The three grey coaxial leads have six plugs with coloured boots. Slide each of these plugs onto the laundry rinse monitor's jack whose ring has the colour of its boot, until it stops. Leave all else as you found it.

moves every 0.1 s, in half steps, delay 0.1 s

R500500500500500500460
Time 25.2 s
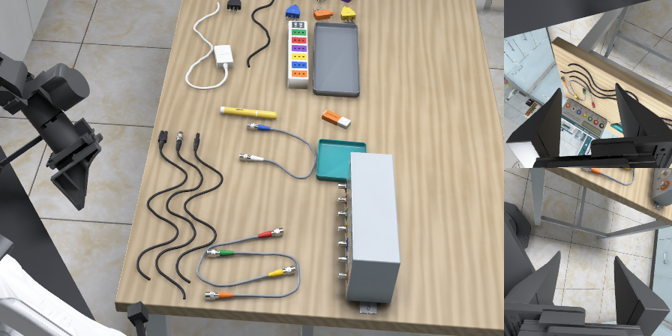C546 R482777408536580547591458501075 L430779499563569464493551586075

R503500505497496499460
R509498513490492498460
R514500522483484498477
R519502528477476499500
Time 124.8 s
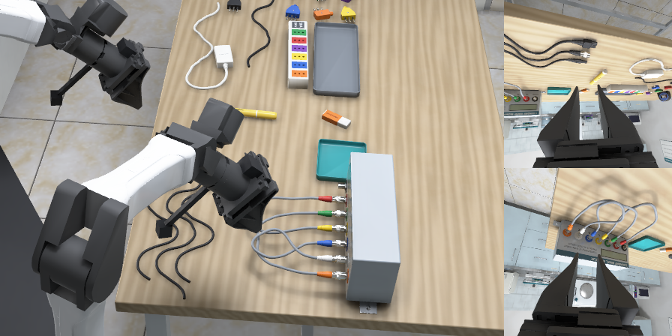C546 R505761476569570521475496597026 L449771563568569525471494595026

hold
hold
hold
hold
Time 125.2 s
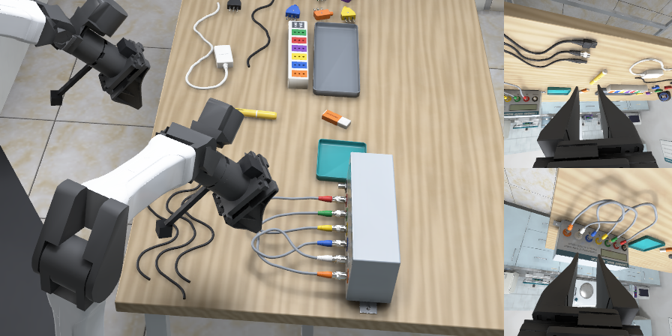C546 R505761476569570521475496597026 L449771563568569525471494595026

done
